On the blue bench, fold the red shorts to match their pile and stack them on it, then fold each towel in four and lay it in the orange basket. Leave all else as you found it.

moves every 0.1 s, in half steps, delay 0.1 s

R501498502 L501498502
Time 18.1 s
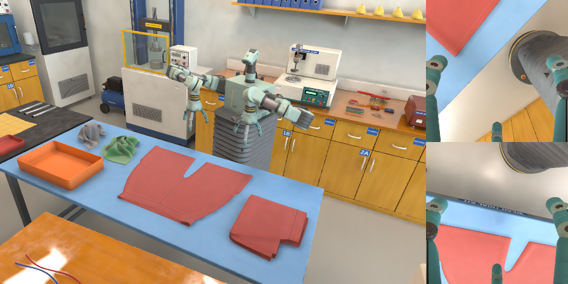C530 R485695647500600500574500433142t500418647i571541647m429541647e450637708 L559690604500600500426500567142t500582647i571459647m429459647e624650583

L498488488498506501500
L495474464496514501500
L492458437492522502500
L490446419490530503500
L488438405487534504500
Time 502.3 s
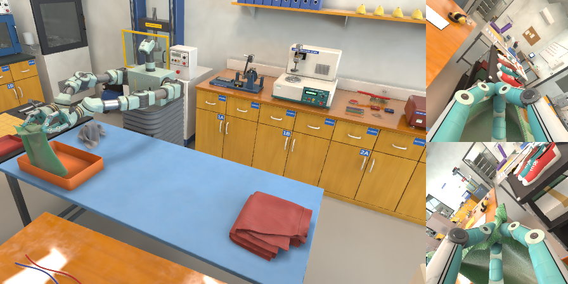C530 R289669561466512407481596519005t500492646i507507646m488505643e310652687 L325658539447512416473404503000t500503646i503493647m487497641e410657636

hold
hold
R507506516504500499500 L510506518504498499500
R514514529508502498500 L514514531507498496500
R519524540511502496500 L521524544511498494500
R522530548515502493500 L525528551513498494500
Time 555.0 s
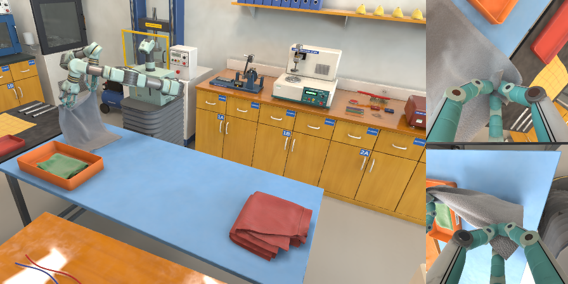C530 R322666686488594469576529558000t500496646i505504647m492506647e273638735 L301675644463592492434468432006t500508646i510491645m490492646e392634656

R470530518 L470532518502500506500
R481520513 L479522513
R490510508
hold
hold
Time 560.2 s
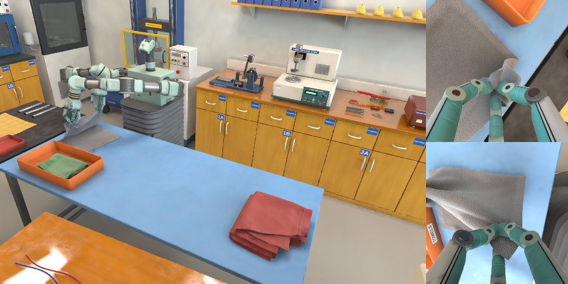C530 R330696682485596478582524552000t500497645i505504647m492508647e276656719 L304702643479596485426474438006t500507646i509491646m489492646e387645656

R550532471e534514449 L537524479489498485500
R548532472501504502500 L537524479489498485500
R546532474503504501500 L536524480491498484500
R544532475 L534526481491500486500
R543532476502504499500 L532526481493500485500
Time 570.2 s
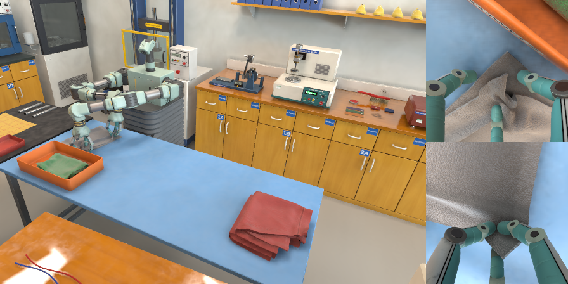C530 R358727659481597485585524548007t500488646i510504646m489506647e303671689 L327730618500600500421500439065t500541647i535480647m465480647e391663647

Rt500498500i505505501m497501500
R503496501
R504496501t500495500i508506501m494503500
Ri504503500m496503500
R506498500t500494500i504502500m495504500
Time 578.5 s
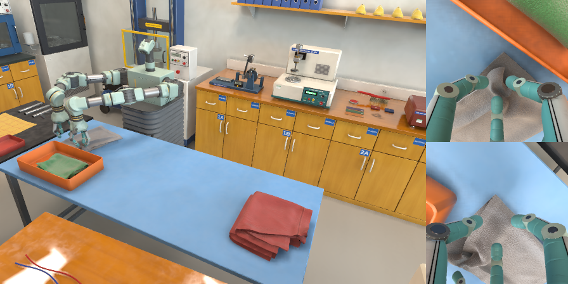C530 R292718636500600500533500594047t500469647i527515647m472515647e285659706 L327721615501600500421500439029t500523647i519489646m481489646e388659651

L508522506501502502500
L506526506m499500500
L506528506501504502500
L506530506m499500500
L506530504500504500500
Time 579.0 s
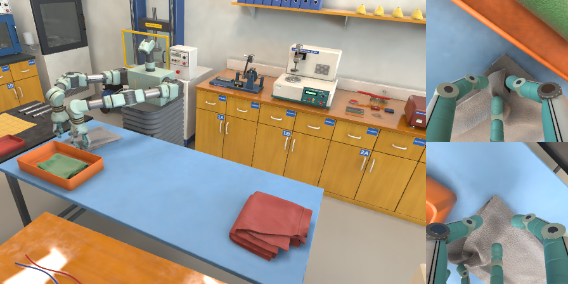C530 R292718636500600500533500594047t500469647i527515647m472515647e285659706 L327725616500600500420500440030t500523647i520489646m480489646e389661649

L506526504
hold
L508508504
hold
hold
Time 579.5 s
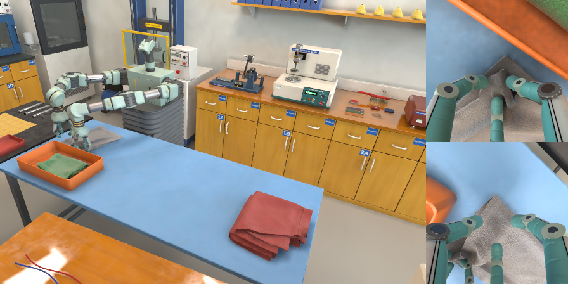C530 R292718636500600500533500594047t500469647i527515647m472515647e285659707 L327730616500600500419500441030t500523647i520489646m480489646e389664650

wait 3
Lm500499501
L508498504
L508498506
hold
Lm500499500
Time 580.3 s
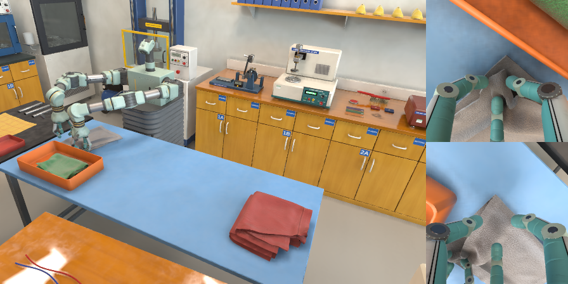C530 R292718636500600500533500594047t500469647i527515647m472515647e285659706 L327730616500600500419500441030t500523647i520489646m480489647e390664649

hold
hold
Lt500495500i496502500m505502500
hold
Lt500495500i496502500m505502500
Lt500495500i496502500m505503500
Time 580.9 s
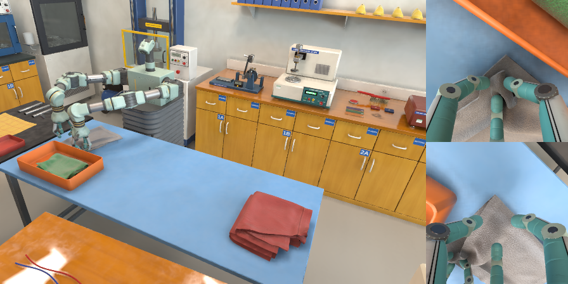C530 R292718636500600500533500594047t500469647i527515647m472515647e285659706 L327730616500600500419500441023t500519647i517490647m483490647e390664649

Lt500495500i496502500m505503500
Lt500495500i496503500m505503500
Lt500495500i495503500m505503500
Lt500495500i495503500m506503500
Lt500495500i494503499m506503499
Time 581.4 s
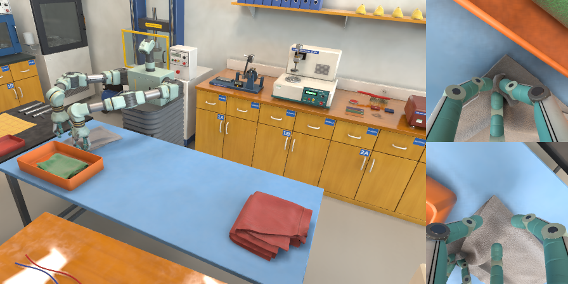C530 R292718636500600500533500594047t500469647i527515647m472515647e285659706 L327730616500600500419500441011t500512647i513493647m488493648e390664649

Lt500494500i493504499m507504499
L505498503t500493499m504502498
Lt500491495i489507494m512507493
Lt500477486i473516480m529516479
Lt500468477i462523464m540523464
Lt500465474i459524459m542525458
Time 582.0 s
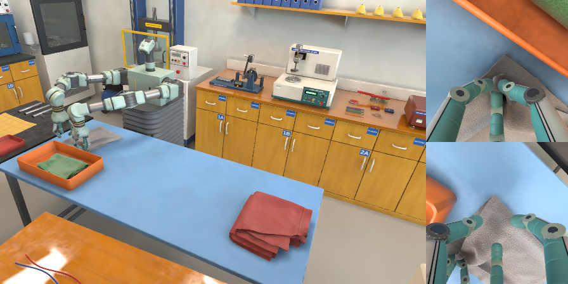C530 R292718636500600500533500594047t500469647i527515647m472515647e285659706 L327730616500600500419500441006t500509648i510493648m490494648e390664649

hold
Li460524460
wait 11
L507490502496500501500
L506480500494500502500
L506476498490500503500
L506476498489500504500
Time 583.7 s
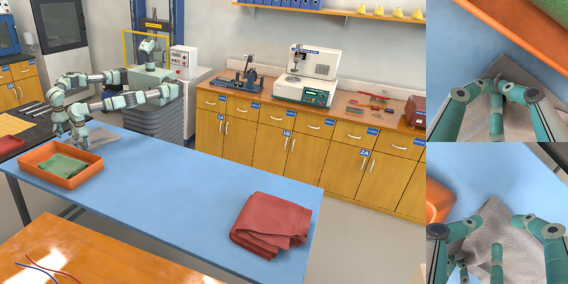C530 R292718636500600500533500594047t500469647i527515647m472515647e285659706 L327729616500600499419499441005t500508647i509494648m490494648e391663648

L506484494487500504500
L508490491487500504500
L508494485485500505500
L508496480484498503500
L508498479484500503500
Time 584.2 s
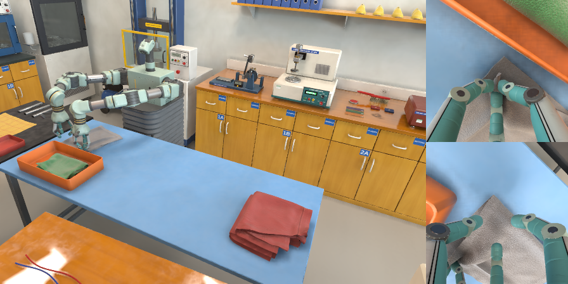C530 R292718636500600500533500594047t500469647i527515647m472515647e285659707 L328726614498600491419493441005t500509647i509494648m490494648e395659645

L509500476486500502500
L511500475489500504500
L511500475489500504500
L509500482
hold
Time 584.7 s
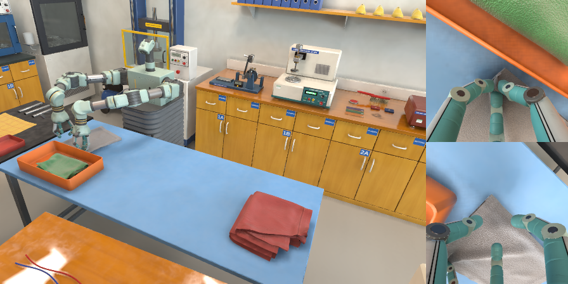C530 R292718636500600500533500594047t500469647i527515647m472515647e285659707 L329727609496598482420486442005t500509647i509494648m490494648e398659643

hold
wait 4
L503496501
hold
hold
L503498501
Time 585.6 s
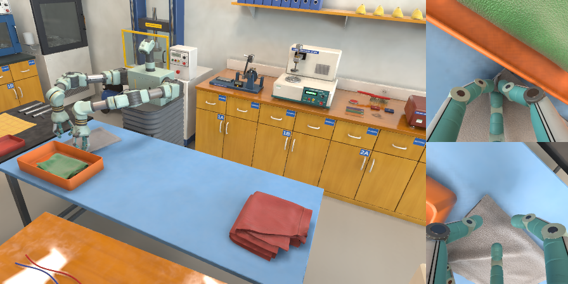C530 R292718636500600500533500594047t500469647i527515647m472515647e285659707 L329727607495598480420484442005t500509647i509494648m490494648e398659643

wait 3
R504496499500504500500 L501496504
R503498497500508500500 L499496504
R503498497500512500500 L498496507
R503500497500514500500 L496498508
R505500496500514500500 L496498508
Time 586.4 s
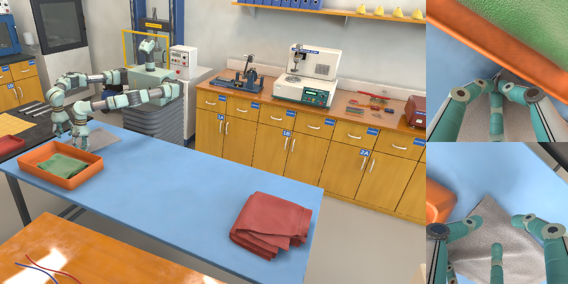C530 R292718635500600500536500593047t500469647i527515647m472515647e285659706 L328727607495598480420484442005t500509647i509494648m490494648e397659643

R504500494500516500500 L494498508
R504502494500518500500 L496498508
R504502494500518500500t500501500i498499500m501500500 L496498508
R505504496500518500500i499500500 L496498508501498502500
R507506496500518500500 L496498508
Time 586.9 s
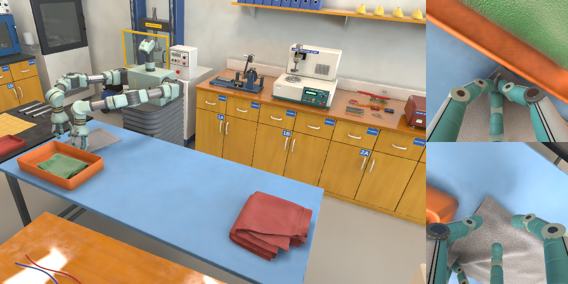C530 R292719634500600500546500589047t500469647i527515647m473516647e286660705 L327727608495598480420484442005t500509647i509494648m490494648e396659644

R507508496500520500500 L496498508
R507510496500520500500 L498498507
R505510496500520500500 L500498506
R505512496500520500500 L500500506
R505512496498518501500
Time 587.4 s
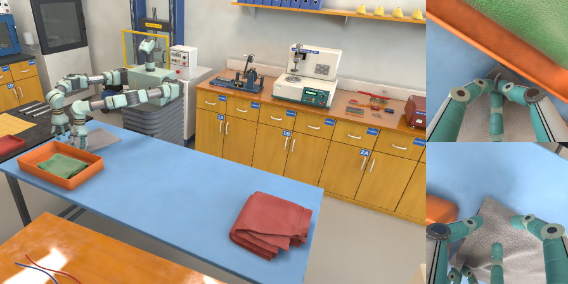C530 R293721633501600500557500582046t500469647i526515647m473515646e287662704 L325727609495598480420484442004t500509647i509494648m490494648e395660645

R505514496498518501500 L499504504
R505518496500514500500 L501504504
R505522496500512500500 L501506504
R505528496 L503506503
R506532498 L503506503
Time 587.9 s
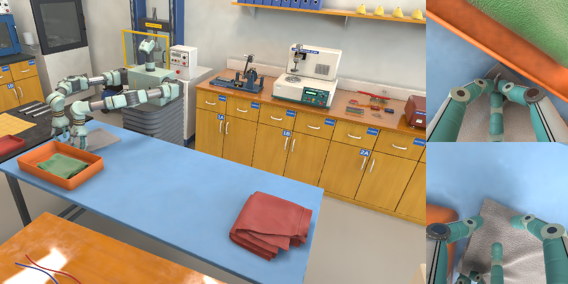C530 R293725632501600500566500576046t500469647i526515647m473515646e287664703 L325728610495598480420484442004t500509647i509494648m490494648e394660645

R504524501500502500500
R504514501
hold
L505498503
hold
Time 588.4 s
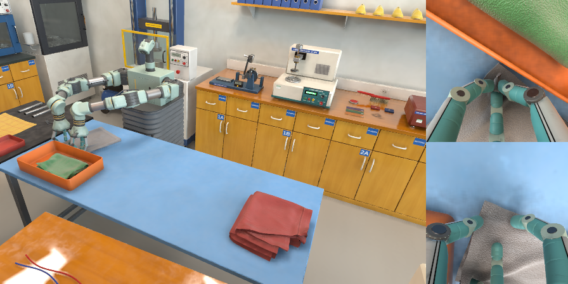C530 R294729631501600500567500574046t500469647i526515647m473515646e288667702 L325729610495598480420484442004t500509647i509494648m490494648e394661645

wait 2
R503500503 L505500503
L504502501
R503504503
hold
R503502501
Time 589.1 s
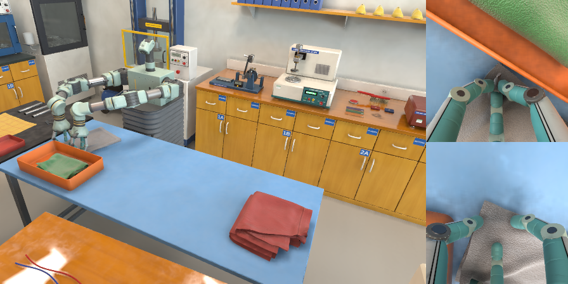C530 R294730632501600500567500574046t500469647i526515647m473515646e288667702 L325730610495598480420484442004t500509647i509494648m490494648e394661645

R503500501 L503502501
R503500501
R503502501
hold
R503502501 L505502503
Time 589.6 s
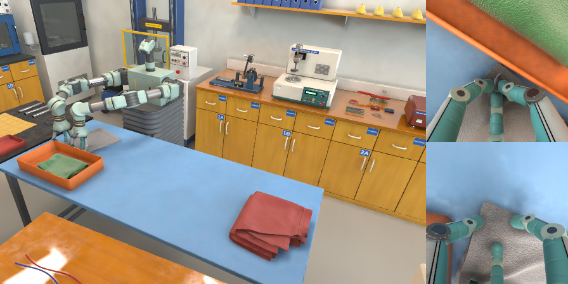C530 R294731632501600500567500574045t500470647i526515647m473515646e288668702 L325730610495598480420484442004t500509647i509494648m490494648e394662646

hold
hold
R503500501
hold
Rm501499500
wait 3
R503502501
Ri500500499
hold
Rm500500501
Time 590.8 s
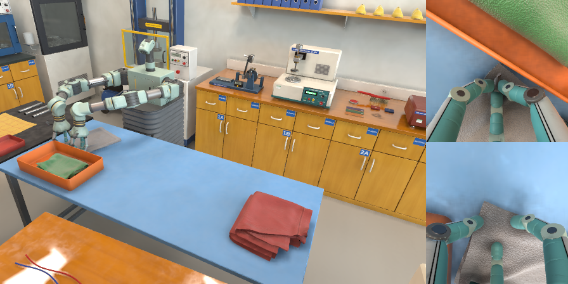C530 R294731631501600500567500574045t500470647i526515646m474515646e288668702 L325730610495598480420484442004t500509647i509494648m491494648e394662645

R503502501
hold
Ri500499501m499500500
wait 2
Rt500505500i496498500m504497500
hold
R503502503t500505500i496498500
Rt500505500i496498500m504498500
R503502503t500505500i496498500m504498500
Rt500505500i496497500m505498500
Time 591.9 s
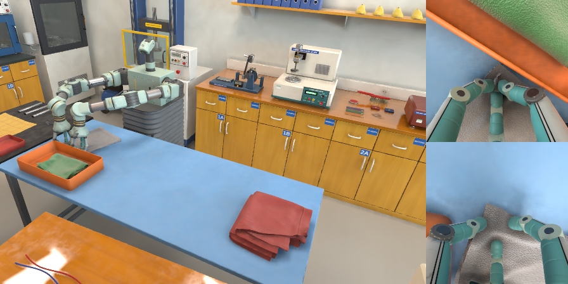C530 R294731631501600500567500574035t500475647i523513647m478513647e288668702 L325730610495598480420484442004t500509647i509494648m491494648e394662645

Rt500505500i496497500m505498500
Rt500505500i496497500m505498500
Rt500505500i495497500m505497500
Rt500505500i495497500m505497500
Rt500505500i495497500m506497500
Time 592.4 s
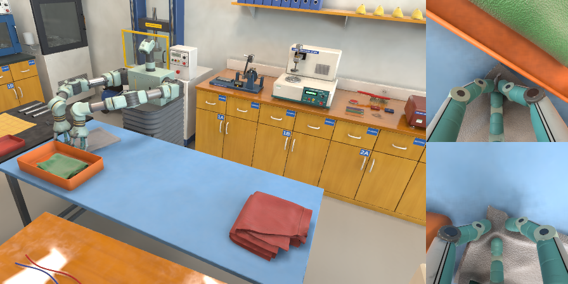C530 R294731631501600500567500574025t500482647i518511647m481511647e288668702 L325730610495598480420484442004t500509647i509494648m491494648e394662645

Rt500506500i494497499m502499499
Rt500506500i494496499
Rt500506500i493496499
Rt500507499i498498499
Rt500508496i490493495m510494496
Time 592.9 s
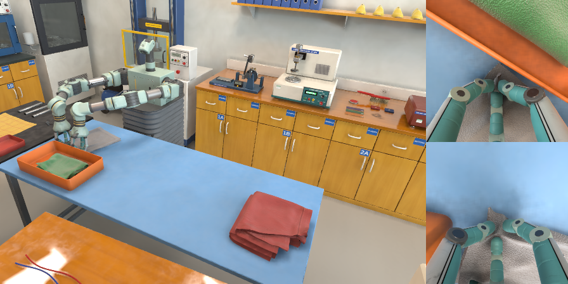C530 R294731632501600500567500574017t500488648i515509648m482510647e288668702 L325730610495598480420484442004t500509647i509494648m491494648e394662645

Rt500520487i474484482m526485484
Rt500529478i463477467m537479470
Rt500529477i462476463m537479467
R503502501i463477464
R504502501
Rt500528479
hold
R505502503
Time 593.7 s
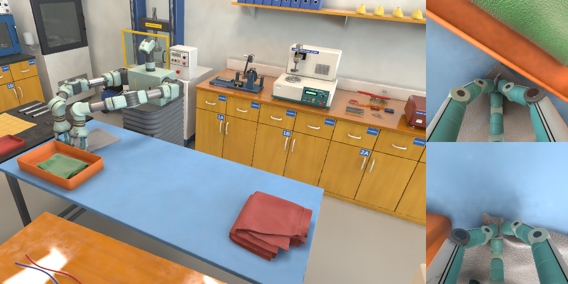C530 R294731632501600500567499574007t500495645i511508646m487507645e288668702 L325730610495598480420484442004t500509647i509494648m491494648e394662646

R507502502
hold
R507502502
hold
R507502502
R507502502
R507502502
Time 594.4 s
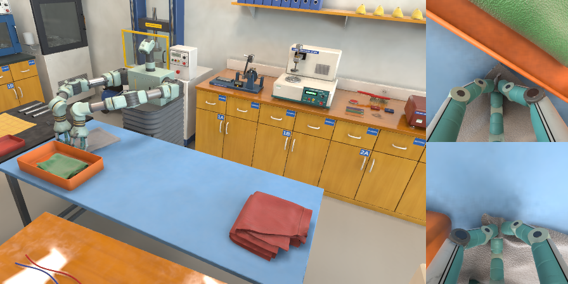C530 R295731632501600500567500574007t500495645i511508646m487507645e288668702 L325730610495598480420484442004t500509647i509494648m491494648e394662645

R507502502
R507502502
R507502502
R507502502
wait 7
R506502504 L506502506502500499500
R507502508 L509502510504500501500
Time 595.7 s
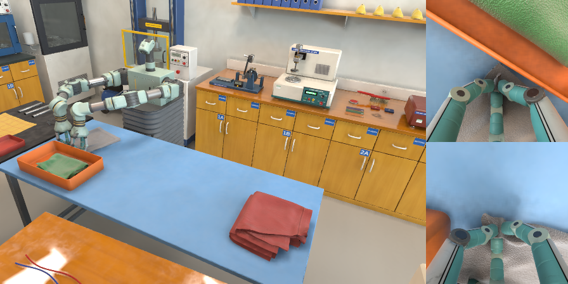C530 R296731632501600500567500574007t500495645i511508646m487507645e288668702 L325730610495598480420484442004t500509647i509494648m491494648e394662645

R511500513501498502500 L512502517508498499500
R511500515501496502500 L515502520510498499500
R512500517 L516502524511498496500
R510500518500496500500 L517502526511498496500
R511500520500496500500 L517504526513498496500
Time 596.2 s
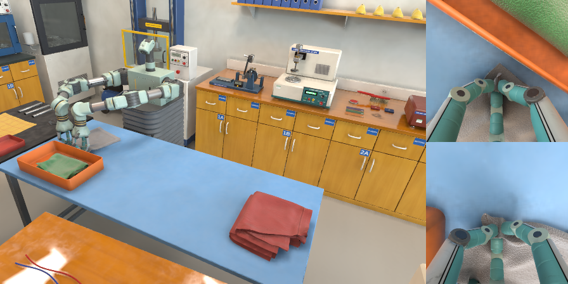C530 R297731633500600500566500575007t500495645i511508646m487507645e287668703 L327730612496599485421487440004t500509647i509494648m491494648e395661644

R511500520500496500500 L518504528514498498500
R511500520500496500500 L516504529514498498500
R511500520501496502500 L518504528514498498500
R510500518501496502500 L517504526512498498500
R510500518501496502500 L516504524511498496500
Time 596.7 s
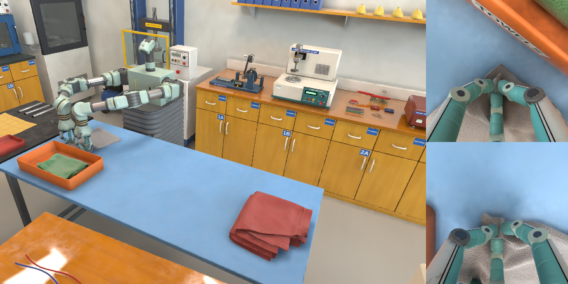C530 R299731637500600500564500577007t500495645i511508646m487507645e285668706 L329730617498600493422494438004t500509647i509494648m491494648e397661643

R509500516 L514504525511498496500
R509500514500496500500 L514504523511500496500
hold
R504500507
hold
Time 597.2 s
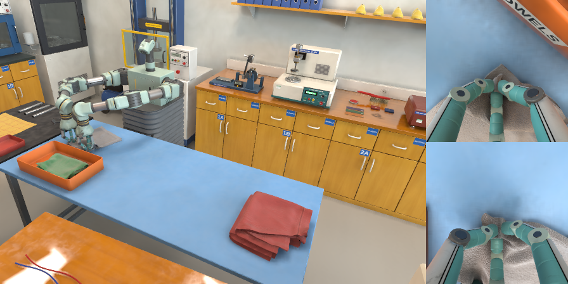C530 R300731639500600499562501578007t500495645i511508646m487507645e283668708 L331730621500600499422499438004t500509647i509494648m491494648e398661642

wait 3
L506498504t500468477i463522464m539523463
L506492504t500481488i476515482m525515481
L506490504t500499497i495504495m506504495
L503492503t500505499i502499499m498500499
Lt500504499i502499499m498499499
